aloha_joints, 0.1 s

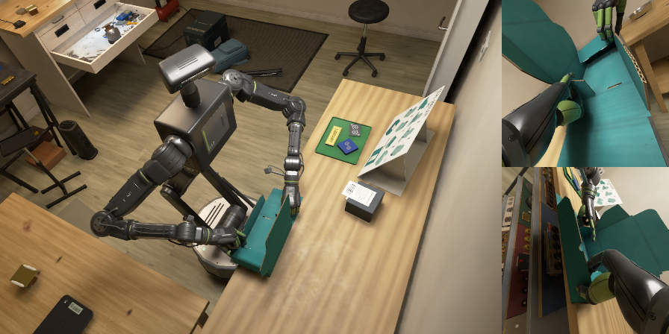R joints -51 56 31 135 72 -36 -45, 321 -306 911, 41 -5 -91, 56 80 21, 20, tips 18 33 123, 23 66 125, 7 70 125, -10 42 58, -22 40 53. L joints 52 28 -82 100 56 -28 1, 423 -76 853, 11 -33 -94, -34 88 -35, 0, tips 22 -87 79, 27 -148 90, 6 -40 64, -10 -38 58, -22 -38 54. Torso joints 453. Base. Camera 751 -705 2138, -36 49 -79, 87 47 -11
[0.907, 0.497, -1.428, 1.737, 0.969, -0.483, 0.024, 0.00, 0.022, -0.087, 0.079, 0.027, -0.148, 0.090, 0.006, -0.040, 0.064, -0.010, -0.038, 0.058, -0.022, -0.038, 0.054, -0.898, 0.983, 0.538, 2.364, 1.261, -0.628, -0.778, 0.21, 0.018, 0.033, 0.123, 0.023, 0.066, 0.125, 0.007, 0.070, 0.125, -0.010, 0.042, 0.058, -0.022, 0.040, 0.053, 0.453, 0.000, 0.000, 0.000]

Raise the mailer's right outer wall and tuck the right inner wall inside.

[0.905, 0.485, -1.444, 1.712, 0.962, -0.512, 0.024, 0.00, 0.022, -0.087, 0.078, 0.027, -0.141, 0.100, 0.006, -0.040, 0.064, -0.010, -0.038, 0.058, -0.022, -0.038, 0.054, -0.849, 0.999, 0.512, 2.374, 1.171, -0.678, -0.653, 0.29, 0.018, 0.028, 0.123, 0.023, 0.072, 0.125, 0.007, 0.075, 0.125, -0.010, 0.041, 0.058, -0.021, 0.041, 0.052, 0.453, 0.000, 0.000, 0.000]
